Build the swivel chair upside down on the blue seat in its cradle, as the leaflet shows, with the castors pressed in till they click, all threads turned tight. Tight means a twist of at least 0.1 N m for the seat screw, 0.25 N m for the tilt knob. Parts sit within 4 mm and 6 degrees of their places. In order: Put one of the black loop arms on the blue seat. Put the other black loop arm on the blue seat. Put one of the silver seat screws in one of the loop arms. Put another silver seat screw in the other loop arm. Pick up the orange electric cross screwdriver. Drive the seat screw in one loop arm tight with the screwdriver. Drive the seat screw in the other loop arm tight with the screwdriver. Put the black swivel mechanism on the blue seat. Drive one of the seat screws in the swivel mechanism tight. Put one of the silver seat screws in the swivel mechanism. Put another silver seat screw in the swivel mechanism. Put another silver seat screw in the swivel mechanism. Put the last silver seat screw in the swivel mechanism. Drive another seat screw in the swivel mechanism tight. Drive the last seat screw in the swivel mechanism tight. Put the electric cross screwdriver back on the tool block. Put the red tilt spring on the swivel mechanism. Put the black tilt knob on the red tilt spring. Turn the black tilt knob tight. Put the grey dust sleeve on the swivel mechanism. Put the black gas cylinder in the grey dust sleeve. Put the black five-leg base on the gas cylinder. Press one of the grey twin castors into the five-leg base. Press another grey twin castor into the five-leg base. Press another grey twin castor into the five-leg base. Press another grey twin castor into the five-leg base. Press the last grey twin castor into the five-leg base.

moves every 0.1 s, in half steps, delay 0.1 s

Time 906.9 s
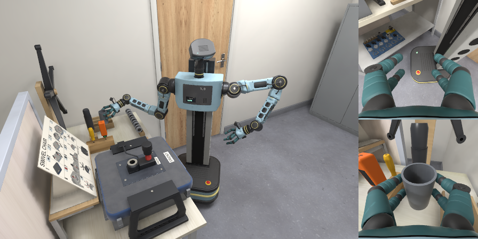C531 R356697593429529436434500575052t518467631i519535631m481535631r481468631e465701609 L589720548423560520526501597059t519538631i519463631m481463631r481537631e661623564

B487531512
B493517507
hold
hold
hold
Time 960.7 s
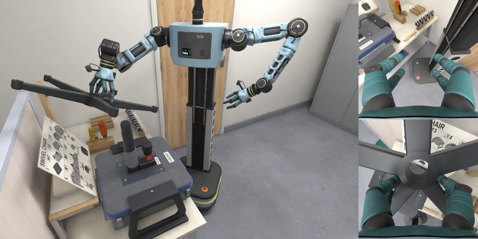C531 R414598461474591469424500564061t518462631i519539631m481566630r481436631e419582547 L572638526427560532541500591059t519538631i519463631m481463631r481537631e646540531

R628514446522522479500e586476396
R623510453522526477500e590472405
R613508461521530475500e587466418
R596504470519532476500e580466433
R575502479516532475500r500551502e567466447
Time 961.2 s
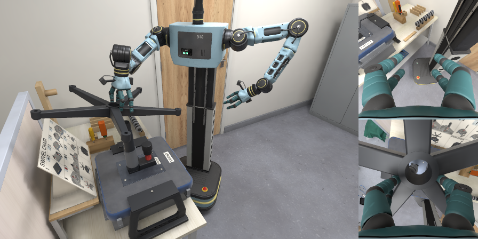C531 R440603450489599492440500580061t518462631i519539631m481566630r481436631e436577528 L572638526427560532541500591059t519538631i519463631m481463631r481537631e646540531

R554500486514530479500e551466463
R536498494508526482500
R518498499505520488500
R508494502502514492500
hold
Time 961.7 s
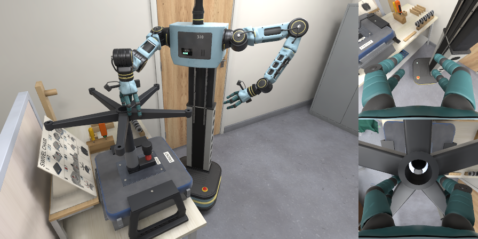C531 R446605448500600499453500588061t518462631i519539631m481566630r481436631e444573523 L572638526427560532541500591059t519538631i519463631m481463631r481537631e646540531

R500492504499504498500
hold
hold
R501490506499500503500
hold
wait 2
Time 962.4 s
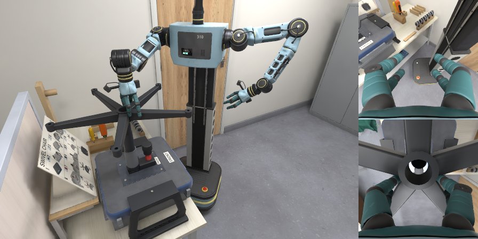C531 R446605448502600500455501589061t518462631i519539631m481566630r481436631e444572523 L572638526427560532541500591059t519538631i519463631m481463631r481537631e646540531

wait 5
R498490505
R498490508m499447502r499550502
R494492510
hold
hold
hold
hold
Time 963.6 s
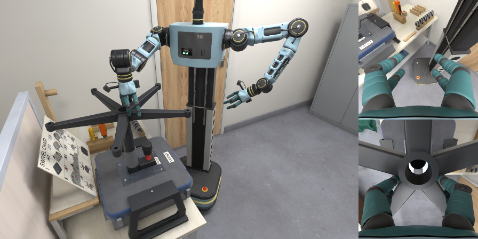C531 R445605449502600500455501589061t518462631i519539631m481566630r481436631e443573523 L572638526427560532541500591059t519538631i519463631m481463631r481537631e646540531

R496494502
R493498499499502503500
R490502499
R490504499
R494504501
R497504504i499455485m499446503r499549503
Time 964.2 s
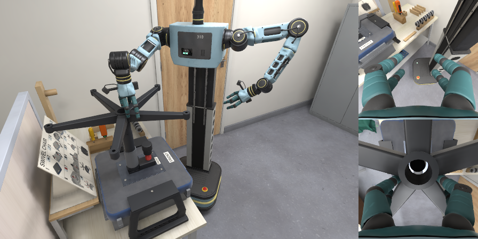C531 R444607448501600501456500590061t518462631i519539631m481566630r481436631e444572522 L572638526427560532541500591059t519538631i519463631m481463631r481537631e646540531

R500506504i499455485m499446503r499549503
R500508504i499455485m499446503r499549503
R500514504i499455485m499446503r499549503
R501522506t501531492i499455485m499446503r499549503
R498532505i499455485m499446503r499549503
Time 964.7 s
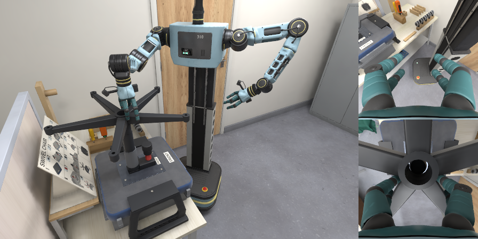C531 R444609448501600500455501590061t518462631i519539631m481566630r481435631e444573523 L572638526427560532541500591059t519538631i519463631m481463631r481537631e646540531

R496546502i499455485m499446503r499549503
R494556501m500447503r500553502
R491566500
R490572499
R490500490501500502500 L490500490
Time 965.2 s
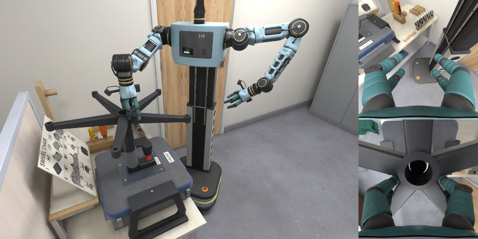C531 R445610449500600497455503589061t518463630i519539631m481566630r481435631e444574523 L573638528427560532541501591059t519538631i519463631m481463631r481537631e646540530

hold
hold
hold
hold
hold
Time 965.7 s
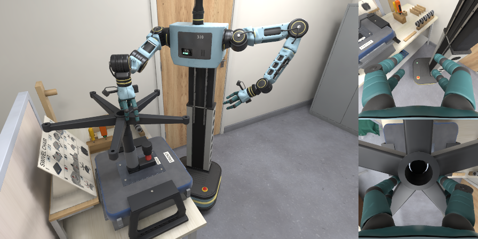C531 R444610447500600498455502589061t518463630i519539631m481566630r481436631e444573523 L572638525427560532541500591059t519538631i519463631m481463631r481537631e646540530

hold
hold
R496498500
R496494502
R497490504
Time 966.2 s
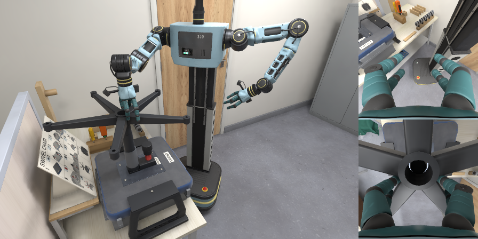C531 R444610447500600498455502589061t518463630i519539631m481566630r481436631e444573523 L572638526427560532541500591059t519538631i519463631m481463631r481537631e646540530

R501486506500500500500
R502484508501500497500
R504482511503500496500
R505480513503500496500
R506480515503500496500
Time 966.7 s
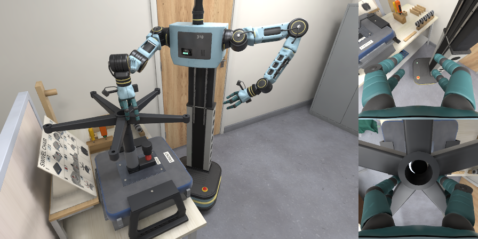C531 R444609447503600500455501589061t518463630i519539631m481566630r481436631e444573523 L572638525427560532541500591059t519538631i519463631m481463631r481537631e646540531

hold
R502486508502500499500
L500500504
hold
hold
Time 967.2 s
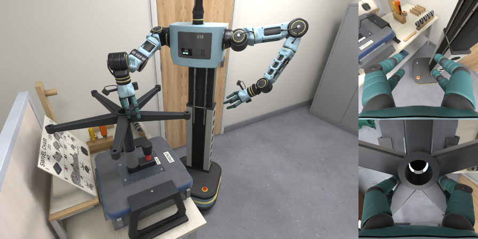C531 R445608448505600502455501589061t518463630i519539631m481566630r481436631e445572522 L572638526427560532541500591059t519538631i519463631m481463631r481537631e646540531

hold
hold
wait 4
R500492504496500505500
R500494504
R498496505
